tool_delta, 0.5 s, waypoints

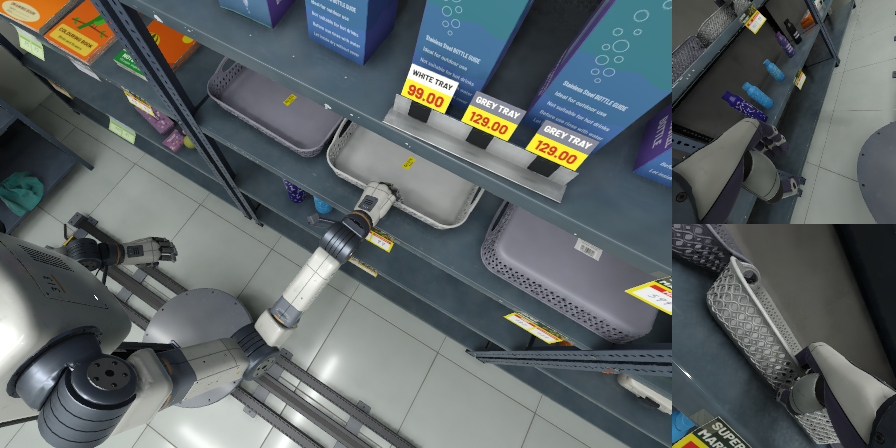R 114 856 372, 50 81 29, 30 -48 83, 0, tips 13 37 124, 23 51 125, 6 50 123, -12 49 121, -27 52 110. L -556 1093 270, 8 99 9, -96 10 -26, 41, tips 15 -19 124, 21 -75 126, 4 -74 125, -12 -75 122, -27 -77 109. Base. Camera 1767, -2 94 34, 100 2 0

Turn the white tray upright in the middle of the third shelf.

R501500502499500500500t504529487i497487494m500486490r501493496l501498499 L500500500500500500499t500500500i500500500m500500500r500500500l500500499 B500500500
